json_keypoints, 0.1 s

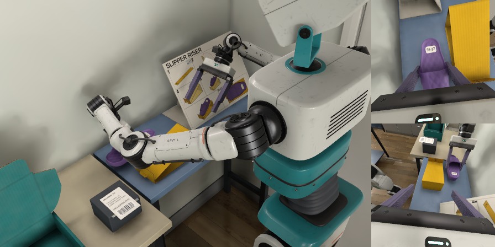R 497 -11 168, -6 71 -71, 100 8 0, 126. L 605 246 48, 3 -42 -91, -100 -6 -1, 83. Base. Camera -398 766 964, 63 -49 -60, -65 -76 -6
{"right": {"points": [503.8, -95.3, 252.6, 424.1, -16.3, 168.2, 569.4, -4.9, 167.5]}, "left": {"points": [601.2, 296.3, 156.5, 553.5, 242.5, 47.4, 656.5, 248.8, 48.1]}, "base": [0.0, 0.0, 0.000]}

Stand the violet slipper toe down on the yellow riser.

{"left": {"points": [601.0, 296.5, 177.0, 554.1, 242.5, 68.0, 655.9, 248.9, 68.8]}, "base": [-0.1, 0.0, 0.000]}
